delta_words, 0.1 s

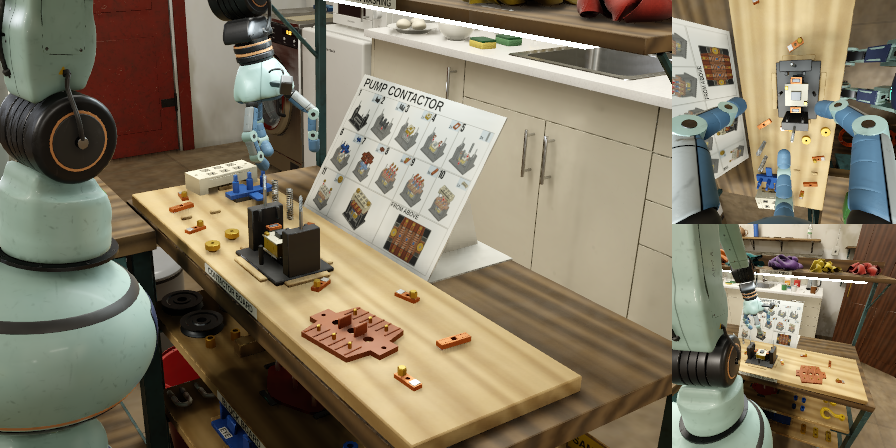R -91 372 1236, 22 98 -3, -98 22 0, 83, tips 0 -55 147, 41 24 147, -40 23 147. Base. Camera 589, 0 37 93, 100 0 0

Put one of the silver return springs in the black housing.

R down 1 away 28 tipaway 2 cw 1 close 19t500508500i489494500m510494500
